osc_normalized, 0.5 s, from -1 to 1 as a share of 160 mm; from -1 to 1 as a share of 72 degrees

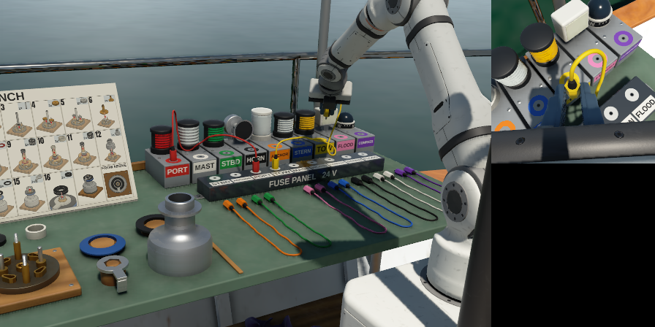R 778 -211 1023, 59 -40 -71, -58 -81 -2, 16. Camera -517 771 1429, 82 -46 -34, -48 -88 3

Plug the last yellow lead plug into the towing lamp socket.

[0.253, -0.098, -0.178, -0.015, -0.004, -0.001, 0.99]
